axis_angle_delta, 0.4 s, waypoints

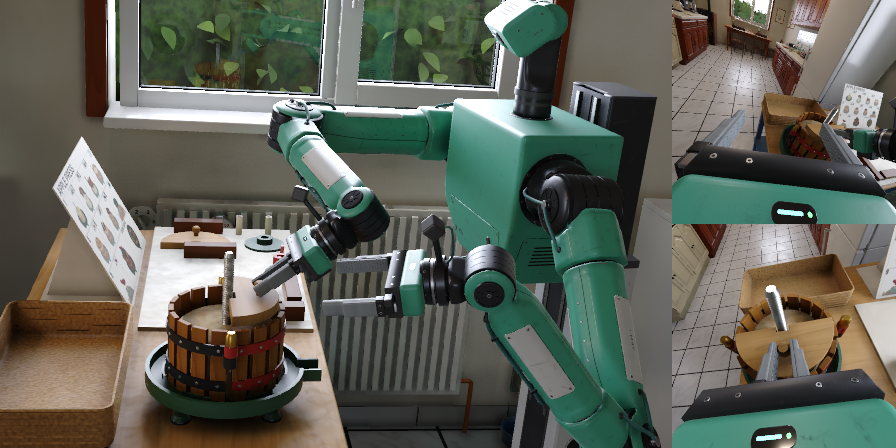R 595 161 208, 79 -8 -61, -10 -99 0, 18. L 539 417 313, 88 -42 -20, -40 -91 13, 110. Base. Camera 889 1539 801, -27 -91 -32, -96 26 7

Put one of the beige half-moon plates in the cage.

right position: 0.1 0.0 -1.8; rotation: 0.48 -0.69 0.55 0.1; gripper: 0.0
left position: 0.0 0.0 0.0
base: 0.0 0.0 0.0
